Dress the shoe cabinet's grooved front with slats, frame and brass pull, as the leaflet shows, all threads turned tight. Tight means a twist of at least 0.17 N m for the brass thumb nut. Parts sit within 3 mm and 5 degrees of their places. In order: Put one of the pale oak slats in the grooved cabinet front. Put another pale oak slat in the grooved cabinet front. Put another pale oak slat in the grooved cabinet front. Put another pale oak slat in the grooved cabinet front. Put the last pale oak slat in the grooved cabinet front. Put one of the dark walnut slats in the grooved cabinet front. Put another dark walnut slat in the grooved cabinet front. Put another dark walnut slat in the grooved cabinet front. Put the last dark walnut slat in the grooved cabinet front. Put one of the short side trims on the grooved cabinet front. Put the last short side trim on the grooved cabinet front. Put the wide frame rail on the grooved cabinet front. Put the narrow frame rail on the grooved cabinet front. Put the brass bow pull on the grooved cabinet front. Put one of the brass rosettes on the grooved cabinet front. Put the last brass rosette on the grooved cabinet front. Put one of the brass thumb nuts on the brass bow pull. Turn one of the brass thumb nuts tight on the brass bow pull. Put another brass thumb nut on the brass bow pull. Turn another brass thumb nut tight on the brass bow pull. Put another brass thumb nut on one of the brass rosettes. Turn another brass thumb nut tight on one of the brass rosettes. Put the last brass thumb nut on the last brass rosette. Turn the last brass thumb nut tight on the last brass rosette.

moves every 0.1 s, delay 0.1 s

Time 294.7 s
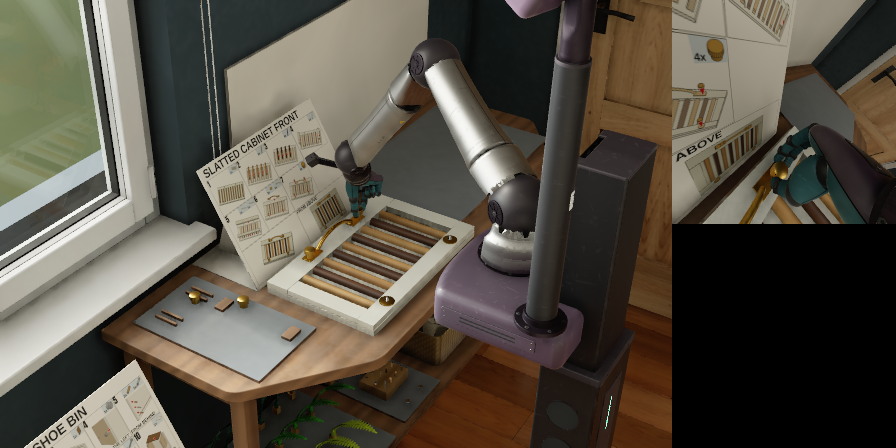C533 R508827770500600501556500583018t515527624i525559626m506560625r490543556l478542551e541709708

R498499497499573500500
R498499497499569500500t502510497i498495498m500496498
R498499498499549500500t501503499i499498499m500499499
Rt500498500i500501500m500501500
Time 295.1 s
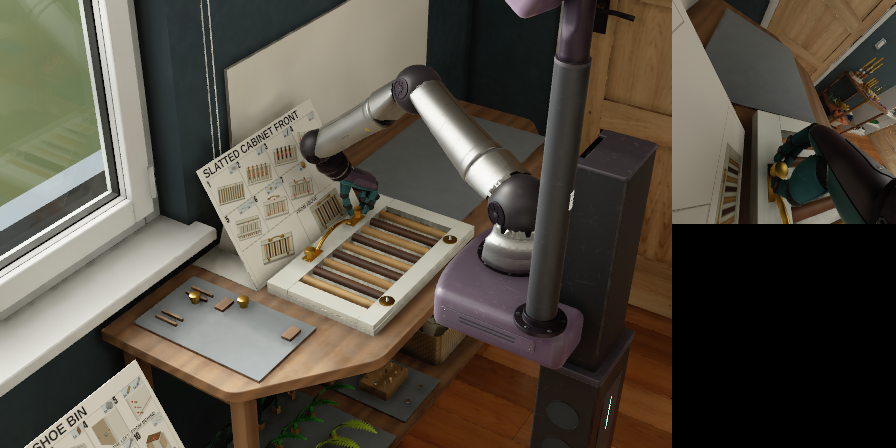C533 R508827769500600500596500526018t515527624i524560626m506561625r490543556l478542551e535726710

R498499498500507500500t500496500i500502500m500503500
R499499498500496500500t500494500i500504500m500504500
R499500499500475500500t500496500i500509499m500507499r500498503l500499501
R500500500500454500500t500501500i499508499l501497503
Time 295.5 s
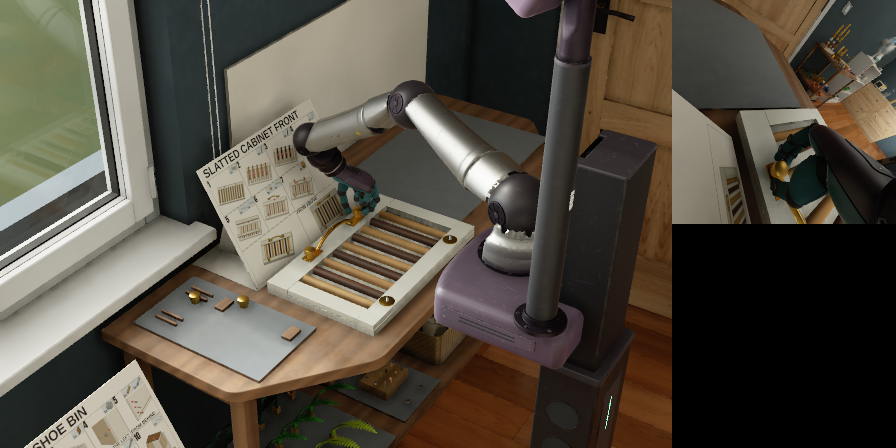C533 R507827769500600500598500521029t514522624i525565626m507566625r490543556l478542551e534726710

R501499500500437500500m500503500r500498507l501498505
R501498499500431500500i499500500r500499504l500499503
R501498499500429500500l500500502
R500499498500429500500m500499500r500500502l500500502
